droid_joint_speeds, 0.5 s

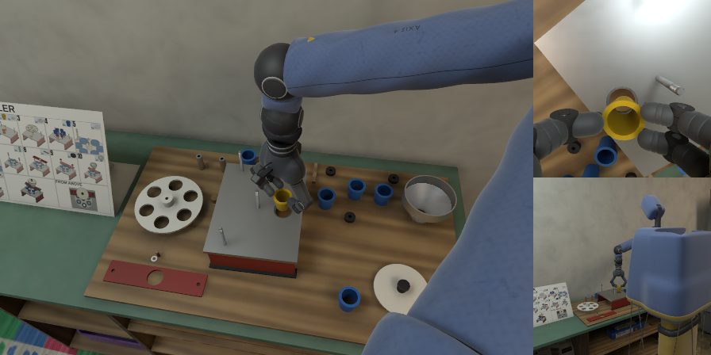R joints 103 40 -118 118 -68 0 120, 655 -203 163, 0 0 -100, 71 71 0, 34, tips 0 -29 159, 15 27 160, -15 27 160. Torso joints 835. Camera 141 -215 907, 61 6 -79, 4 -100 -4

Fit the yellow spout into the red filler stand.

[-0.04, -0.02, -0.01, -0.04, -0.01, 0.01, -0.02, 0.87, 0.000, 0.000, 0.000, 0.000, 0.000, 0.000, 0.000, 0.000, 0.000, 0.000]
